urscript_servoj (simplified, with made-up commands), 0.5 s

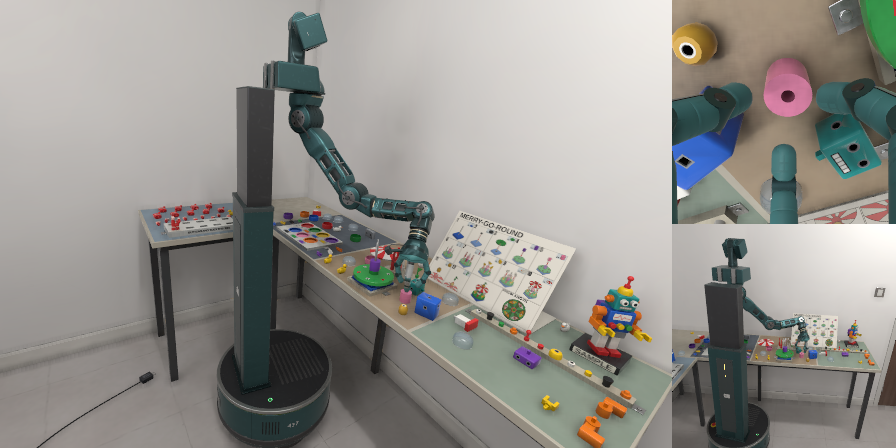R joints 56 37 59 -39 -90 -101, 308 -457 870, 0 1 -100, 73 68 0, 48, tips 0 -32 152, 28 16 152, -28 16 152. Torso joints 726. Base. Camera -388 -1226 1391, 44 84 -32, 90 -43 9
servoj([0.9714, 0.6429, 1.0341, -0.6849, -1.5624, -1.7547])
rq_move(172)
set_thumb([0.000, -0.032, 0.152])
set_index([0.028, 0.016, 0.152])
set_middle([-0.028, 0.016, 0.152])
set_torso([0.726])
set_base([0.000, 0.000, 0.0000])

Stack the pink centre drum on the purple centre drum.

servoj([0.9670, 0.6275, 0.9766, -0.6927, -1.5039, -1.7013])
set_base([0.000, 0.000, -0.0001])
